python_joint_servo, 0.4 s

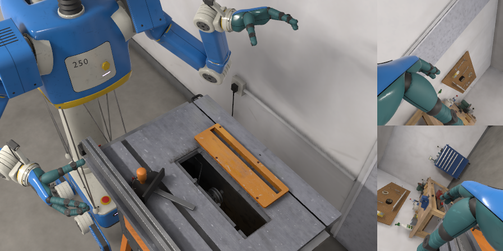R joints -6 38 12 132 60 -36 95, 522 -239 233, 47 87 12, 87 -44 -22, 96, tips 15 -12 123, 21 106 124, 4 106 125. L joints 33 36 14 137 -2 -81 104, 556 337 462, 97 -26 4, -24 -94 -24, 96, tips 15 12 123, 21 -106 124, 4 -106 125. Torso joints 590. Camera 1162 -396 1119, -54 41 -74, 60 80 1
right.servo_j([-0.109, 0.662, 0.215, 2.312, 1.045, -0.630, 1.653])
right.gripper.move(0.096)
right.move_thumb(0.015, -0.012, 0.123)
right.move_index(0.021, 0.106, 0.124)
right.move_middle(0.004, 0.106, 0.125)
left.servo_j([0.580, 0.625, 0.242, 2.398, -0.037, -1.412, 1.816])
left.gripper.move(0.096)
left.move_thumb(0.015, 0.012, 0.123)
left.move_index(0.021, -0.106, 0.124)
left.move_middle(0.004, -0.106, 0.125)
torso.move(0.590)

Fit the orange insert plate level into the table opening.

right.servo_j([-0.112, 0.663, 0.211, 2.309, 1.046, -0.624, 1.651])
left.servo_j([0.576, 0.624, 0.240, 2.399, -0.040, -1.409, 1.818])
torso.move(0.633)
